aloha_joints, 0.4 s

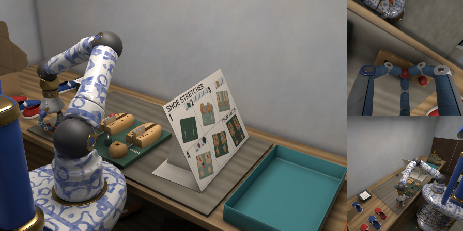R joints -17 55 62 101 -57 60 11, 306 406 27, 1 0 -100, 2 100 0, 16, tips 0 -16 132, 14 8 132, -14 7 132. Torso joints 521. Base. Camera -516 -695 754, 75 49 -45, 56 -83 3
[-0.288, 0.962, 1.082, 1.770, -0.988, 1.055, 0.192, 0.11, 0.000, -0.016, 0.132, 0.014, 0.008, 0.132, -0.014, 0.007, 0.132, 0.521, 0.000, 0.000, 0.000]

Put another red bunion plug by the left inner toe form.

[-0.262, 0.936, 1.128, 1.764, -0.960, 1.098, 0.175, 0.01, 0.000, -0.014, 0.131, 0.009, 0.006, 0.130, -0.010, 0.006, 0.130, 0.521, 0.000, 0.000, 0.000]
